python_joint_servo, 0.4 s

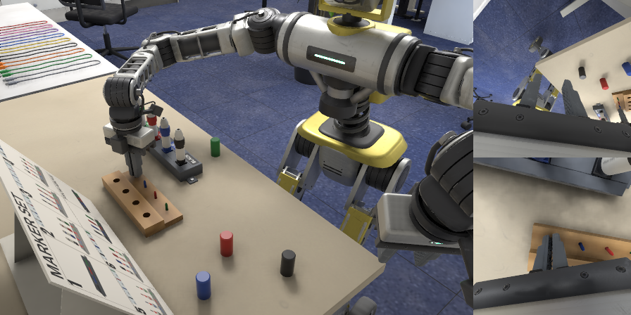R joints 63 57 -65 100 -103 94 25, 447 -297 32, 0 1 -100, -25 97 1, 4. L joints 111 51 -104 71 -59 109 58, 453 322 210, -31 -22 -92, 58 -82 0, 35. Torso joints 343. Base. Camera 854 387 601, -62 -54 -57, -66 75 1
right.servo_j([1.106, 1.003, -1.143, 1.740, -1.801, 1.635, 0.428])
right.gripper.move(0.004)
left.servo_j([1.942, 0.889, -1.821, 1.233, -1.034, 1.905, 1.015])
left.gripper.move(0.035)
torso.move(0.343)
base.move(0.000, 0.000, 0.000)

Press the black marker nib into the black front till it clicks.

right.servo_j([1.149, 1.006, -1.120, 1.752, -1.768, 1.693, 0.435])
right.gripper.move(0.000)
